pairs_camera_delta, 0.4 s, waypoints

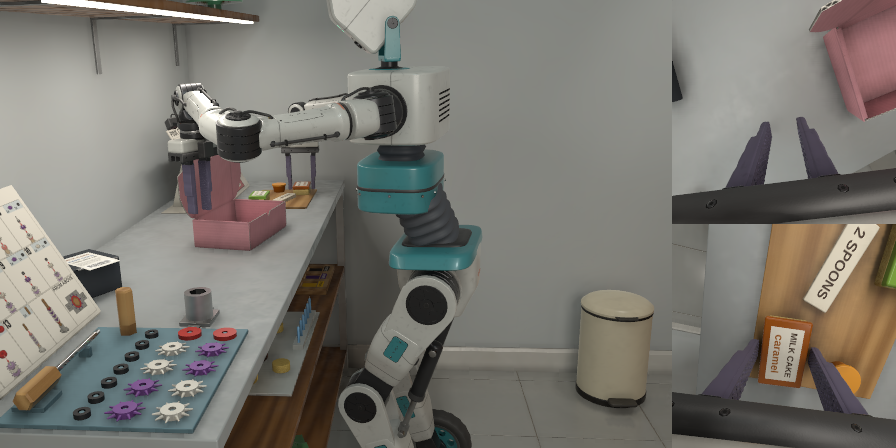R -120 -135 2401, 3 97 25, -100 2 4, 69. L -326 -41 1636, 3 97 25, 54 -23 81, 35. Base. Camera 512, -3 -97 -25

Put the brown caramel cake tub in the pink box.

R: position x=+0 y=+0 z=+0 rotation rx=-0.2 ry=-0.4 rz=-0.3 grip=-6 | L: position x=+0 y=+0 z=+0 rotation rx=-0.1 ry=-0.4 rz=+0.0 | base forward=+0 left=+0 turn_left=+0.0
